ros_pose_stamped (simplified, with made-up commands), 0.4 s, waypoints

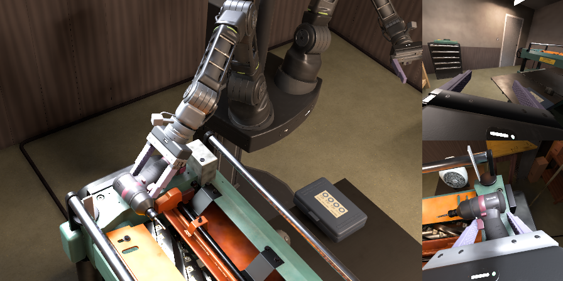R 157 -758 180, -13 -61 -78, -98 18 3, 76. L 456 275 127, 76 -63 -14, -65 -75 -15, 110. Camera 858 -1438 1269, -43 58 -69, 76 64 7
right_pose: {position: {x: 0.1574, y: -0.7577, z: 0.1796}, orientation: {x: 0.608, y: -0.722, z: 0.201, w: 0.262}}
right_gripper: {position: 0.0756}
left_pose: {position: {x: 0.4563, y: 0.2755, z: 0.1273}, orientation: {x: 0.688, y: -0.308, z: 0.633, w: 0.176}}
left_gripper: {position: 0.1100}

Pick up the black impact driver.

right_pose: {position: {x: 0.1577, y: -0.7573, z: 0.1800}, orientation: {x: 0.608, y: -0.722, z: 0.202, w: 0.262}}
right_gripper: {position: 0.0230}
